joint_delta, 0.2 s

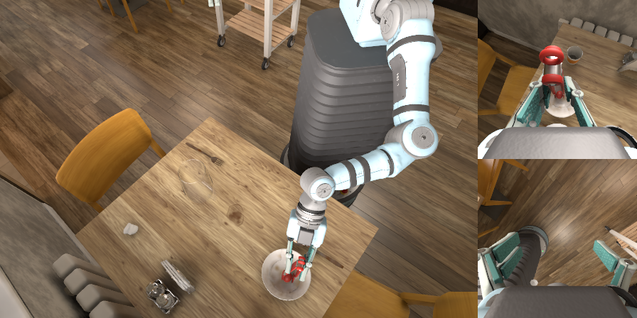R joints 69 21 46 8 -116 -17, 521 -387 1067, 0 0 -100, 0 -100 0, 120. L joints 5 65 76 29 -68 65, 357 693 969, 23 60 -77, 94 -35 0, 23. Torso joints 419. Camera 462 833 1728, 2 -53 -85, -100 7 -6

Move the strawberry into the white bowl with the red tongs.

R500500500500500500501 L500500500500500500515
